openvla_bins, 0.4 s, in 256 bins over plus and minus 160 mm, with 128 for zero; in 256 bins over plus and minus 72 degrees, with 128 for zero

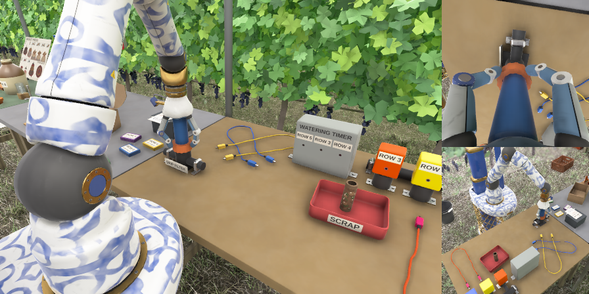R -124 -19 816, 2 88 48, 86 -26 44, 54, tips 0 -34 146, 29 11 145, -30 25 146. Base. Camera 462, -2 -88 -48

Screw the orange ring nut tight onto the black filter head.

127 126 130 128 128 128 70 128 128 128 128 130 129 126 126 128 128 128 128
